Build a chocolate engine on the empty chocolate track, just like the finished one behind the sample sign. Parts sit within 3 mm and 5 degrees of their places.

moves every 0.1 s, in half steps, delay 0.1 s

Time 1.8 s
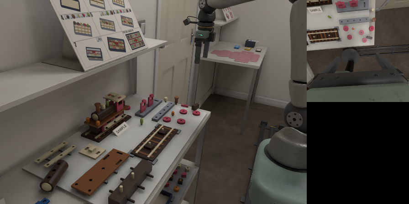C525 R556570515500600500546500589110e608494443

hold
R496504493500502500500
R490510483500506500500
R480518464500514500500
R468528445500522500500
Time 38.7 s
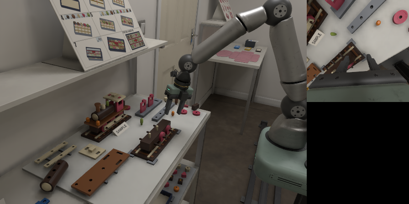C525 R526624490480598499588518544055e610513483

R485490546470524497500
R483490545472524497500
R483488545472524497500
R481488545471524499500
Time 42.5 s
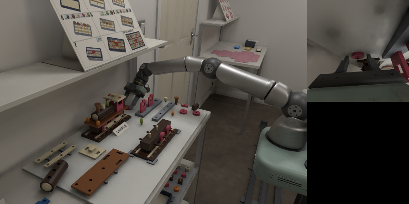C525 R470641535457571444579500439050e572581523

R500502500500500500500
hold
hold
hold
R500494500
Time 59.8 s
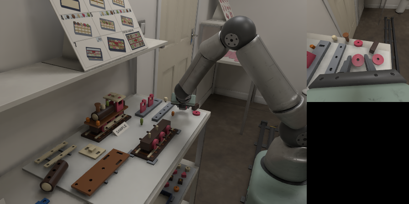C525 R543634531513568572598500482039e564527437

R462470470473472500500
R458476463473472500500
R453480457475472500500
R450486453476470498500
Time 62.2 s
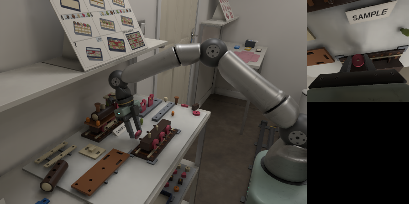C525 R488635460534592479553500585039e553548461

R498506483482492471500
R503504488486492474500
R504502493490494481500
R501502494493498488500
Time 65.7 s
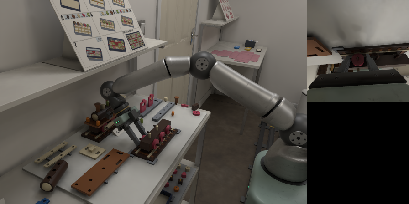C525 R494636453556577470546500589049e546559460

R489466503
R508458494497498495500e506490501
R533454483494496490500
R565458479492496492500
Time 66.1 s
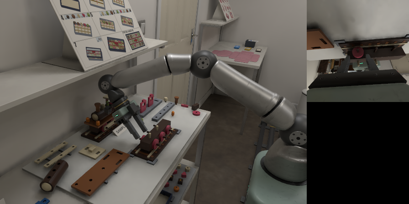C525 R494629453558576470546500589049e546558460

R589464481493494494500
R602470496496494499500
R600476512497496503506
R598478528498496510500
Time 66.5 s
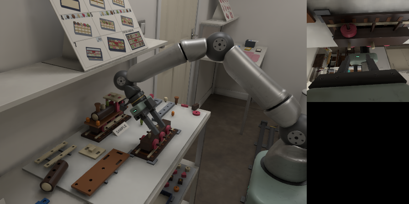C525 R514621450561573469542503591049e558542461

R593482539500496516500
R590486551501496521500
R584490560502496525500e596438495
R576492568503496528500
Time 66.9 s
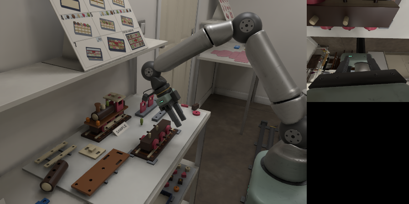C525 R535617459552580471539508592055e578526461

R571494573503496530500
R563496577502496533500
R558496582504494536500
R550498582504494536500
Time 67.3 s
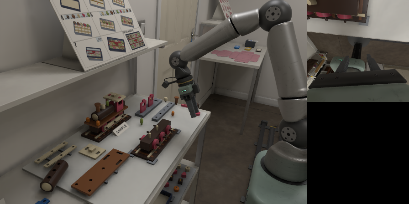C525 R550616476532591474533516593055e597515458

R542500580504496536500
R536502581502496535500
R530502579501494537500
R524502578503494538500
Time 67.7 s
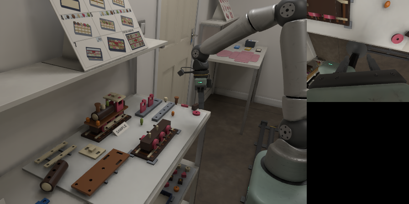C525 R558616494506597476524522595055e609511455

R521502575504494536500
R515502574502494535500
R511504573501494537500e538516544
R508504570501494537500
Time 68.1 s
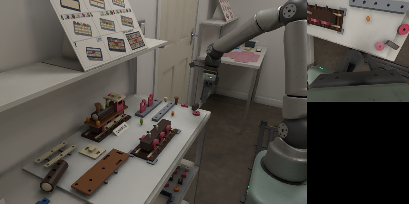C525 R563617510480595477513526596055e616512459

R504504569499494537500
R498504567499492537500
R496504567501492537500
R492506564501492537500
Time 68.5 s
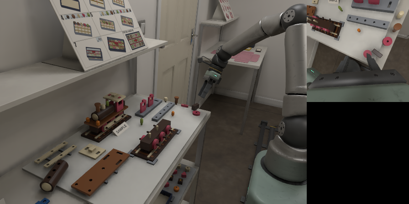C525 R563617525456586475499528596055e625518471

R489506561499492537500
R485506560500492535500
R480508557500492535500
R476510554499492537500
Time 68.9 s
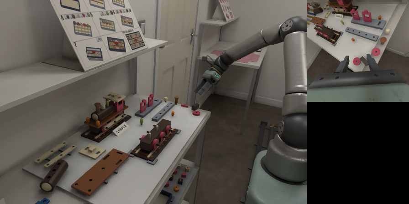C525 R560619539436571471486526595055e634529485

R473508551499492537500
R470508546498492533500
R472508538499492529500
R477506527499494520500
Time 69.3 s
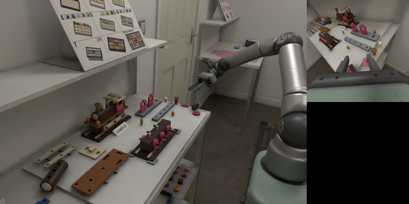C525 R554621550423553465473522594055e639546499

R486504515499496514500
R492502506
hold
hold
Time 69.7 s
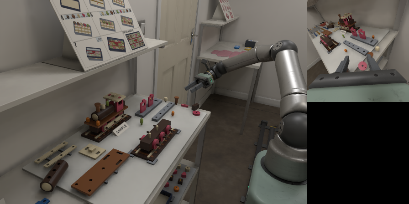C525 R552621553419545463468520593055e640554504

hold
hold
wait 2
R498512500
R495524497
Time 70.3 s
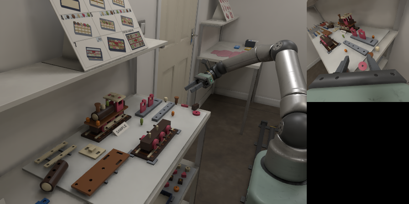C525 R552621553419546463469520593055e640554504

R491542496
R489558495
R489566495
R491562496
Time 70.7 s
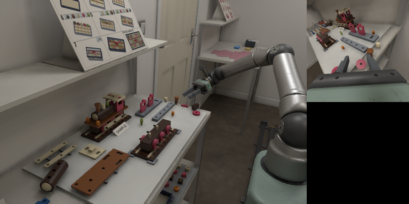C525 R549632552419546463468520593055e639559507

R492548498
R494534499
R497520497
R499512498
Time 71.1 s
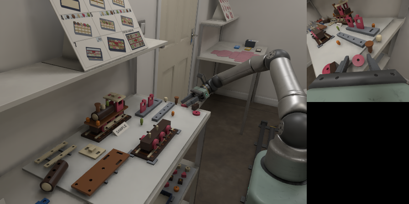C525 R548641551419545463469520593055e638565510

hold
hold
R500500500498500500479
hold
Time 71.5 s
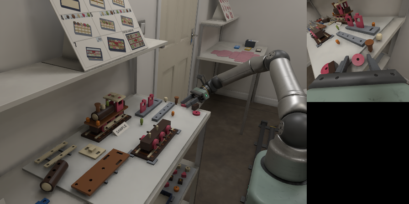C525 R548642551419545463469520593052e638566510

R500500500500500500500
hold
hold
hold
R500494500
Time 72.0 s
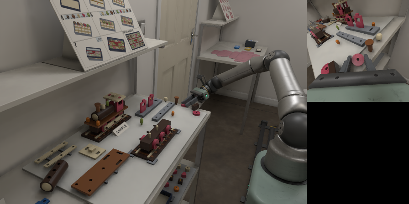C525 R548642551419545463469520593038e638566510

R498484500
R490472491500502498500
R481466479499504494500
R462464456501510486500
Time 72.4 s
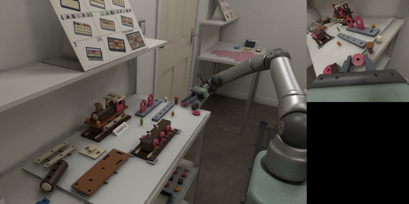C525 R547639550419546463469521593038e638563509

R443470439501514478500
R437478431501518471500
R440486436499518469500
R445490439500518467500
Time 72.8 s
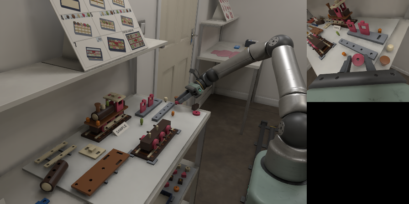C525 R536633538424558471482524595038e631546501

R448494444500518465500
R453498447500516465500
R459500451500516465500
R462502454500516465500
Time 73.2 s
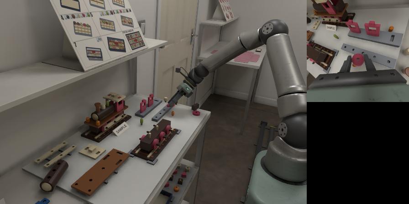C525 R524631526438576481502526597038e614532489

R464502454498514465500
R467502457498514465500
R471504458498514465500
R473506458496512464500
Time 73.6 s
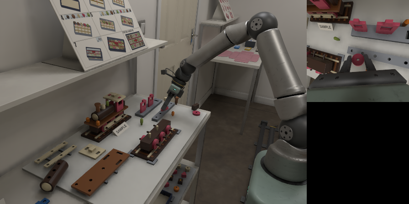C525 R517632517455588485517525595038e597526476

R473508458496510464500
R475508459495510462500
R477506459495508462500
R480506462495508464500
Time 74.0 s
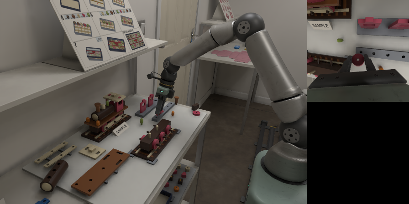C525 R511633506483597486533519592038e581527468

R483506461495506464500
R483508461495504464500
R483508461493504463500
R486506464493504463500
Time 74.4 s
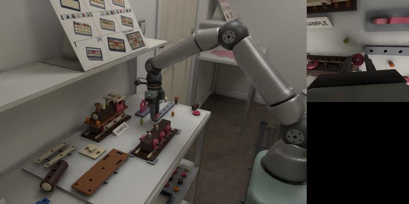C525 R507634498509598482542512590038e568534465

R486506464493502463500
R488506464491500463500
R488506464491500463500
R490506467492500467500
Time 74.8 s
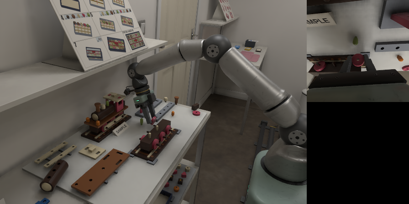C525 R504635491533592477546506589038e555547464

R493504469491500471500
R495504478493498478500
R497504487495498486500
R499500494
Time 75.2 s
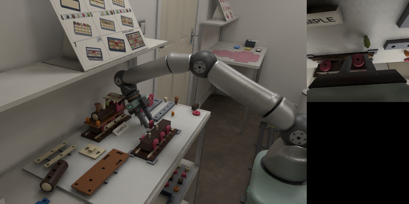C525 R502637484555579471546500589038e546560463

hold
hold
hold
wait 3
R502500499
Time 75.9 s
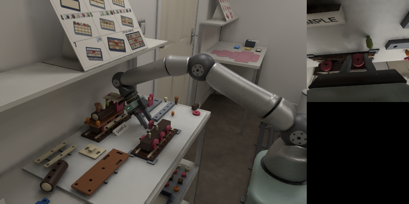C525 R502637483557577471546500589038e545562463

hold
R505500497
R509500496
R511500497
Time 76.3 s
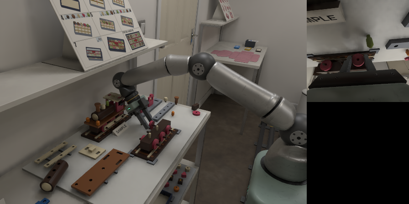C525 R503637482557577471546500589038e546561462

R509500496
R514500493
R521502489
R521502489
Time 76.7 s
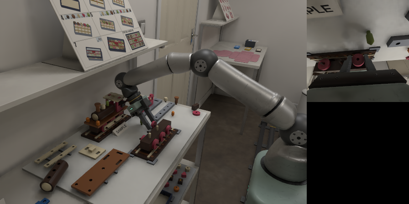C525 R506637481557577471546500589038e547558462

R517502490
R512502495
R505500497
hold
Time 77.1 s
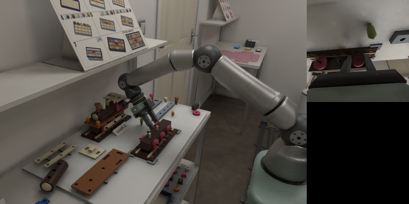C525 R509637479557577471546500589038e549553461

hold
hold
R500500500500500500510
hold
hold
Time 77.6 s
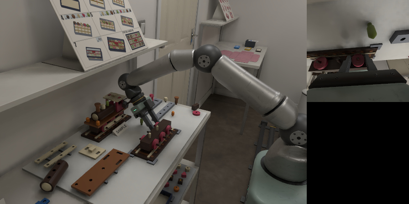C525 R509637479557577471546500589048e549553461

hold
hold
hold
hold
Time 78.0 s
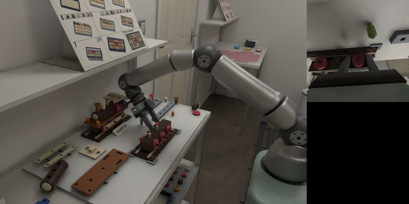C525 R509637479557577471546500589048e549553461

R498494501
R495486503
R491476504
R490468506500502498500
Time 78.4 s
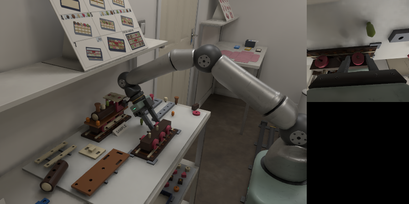C525 R508635480557577471546500589048e549553461

R507462506497508495500
R532460504495516495500
R565466506499526498500
R587476507501532502497
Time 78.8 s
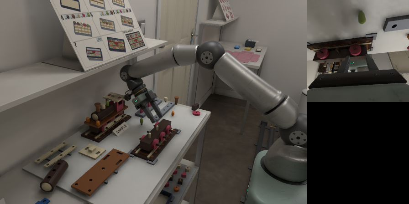C525 R510627481556575466552500586048e552550462

R588486511506532508500
R579492515511530513500
R567494519515528514500
R560496523519526515500
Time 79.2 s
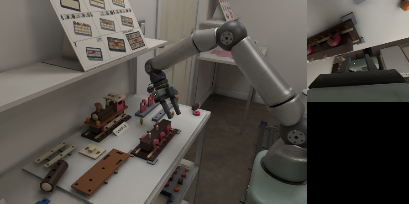C525 R530624483541581458572500569045e567533461

R552500525521524515500
R545500526523524516500
R539500526523524516500
R536500528525522514500
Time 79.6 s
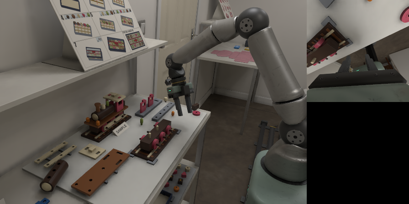C525 R541624489523591466584499554045e581522457

R534500529528520513500
R530500528528520513500
R526500529526522511500
R523500530527522509500
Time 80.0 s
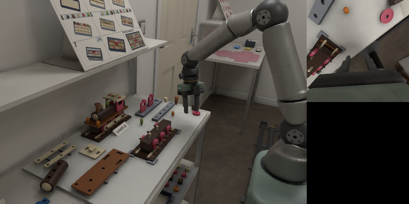C525 R549624495509598482592499539045e591515450

R521502530529520509500
R521502530529520509500
R520500530529522507500
R520500530530522505500
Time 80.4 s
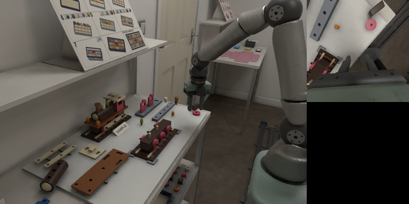C525 R553624501501600500597499526045e597511445

R518502529530522503500
R515502531529522501500
R513502532529522501500
R513500532531522501500
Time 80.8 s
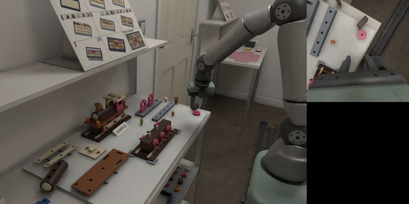C525 R557624509501597524600498506045e599509440

R511502530531522501500
R509502529529522499500
R509502529528522497500
R507502529528524497500
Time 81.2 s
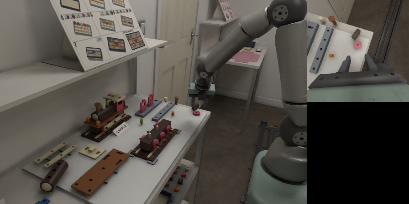C525 R559625515506589544599498489045e596510437

R507502529528524497500
R505500528528524495500
R503500528529524493500
R502502527527526492500
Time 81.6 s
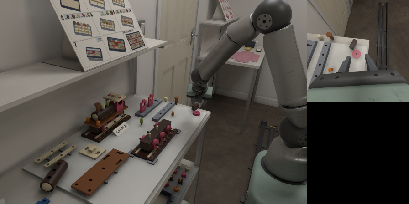C525 R561625521519578559596499471045e583514432

R500502525522524493500e433538486
R501500521520520493500e445536490
R501500515514514493500
R498502508509508496500
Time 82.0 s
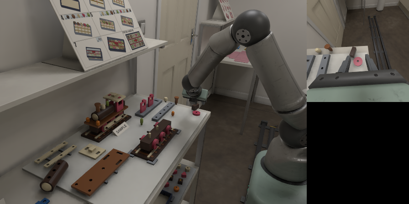C525 R561626526532567567590500457045e569522429

R501502504504504499500
R500500500
hold
hold
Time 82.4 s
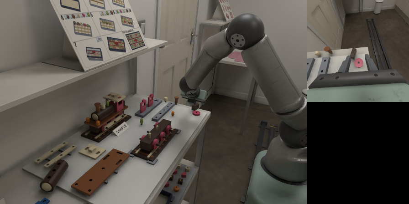C525 R561626527536564568588500453045e565524428

hold
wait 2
R501512502
R501528504
R501548504
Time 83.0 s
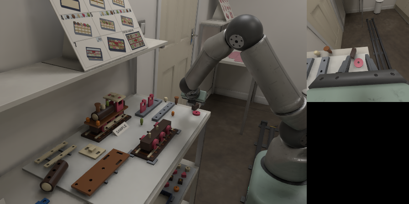C525 R561627527536564568589500453045e564525428

R503560505
R504554507
R504540507
R503524503
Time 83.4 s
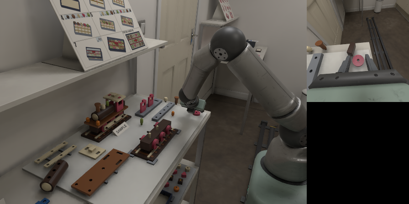C525 R562639529536564568588500453045e555534429

R500514500
hold
hold
R500500500500500500488
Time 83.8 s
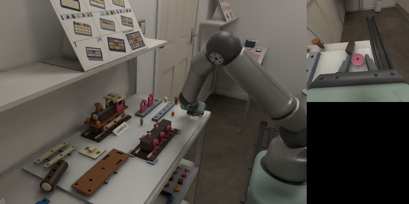C525 R562642529536564568589500453045e552537430

hold
hold
hold
hold
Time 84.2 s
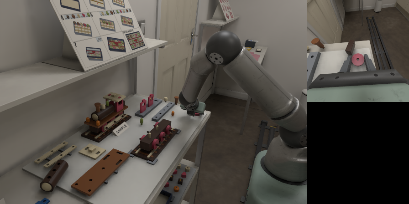C525 R562642529536564568588500453039e552537430

hold
hold
R500492500
R500484500
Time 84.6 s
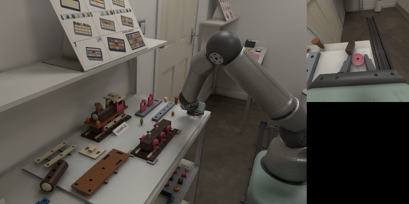C525 R562642529536564568589500453039e552537430

R499478498496496501500
R494474492489490503500
R489478485480484507500
R482488481475478510500
